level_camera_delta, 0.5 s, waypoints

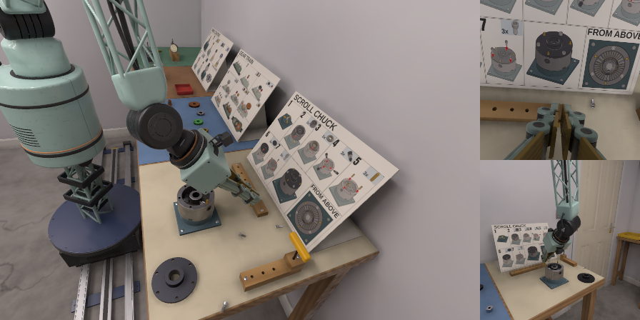R 79 488 452, 65 73 18, 26 0 -96, 4. Base. Camera 1419, 6 62 78, 100 -9 0

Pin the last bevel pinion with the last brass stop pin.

R424418486500510501496 B500500500
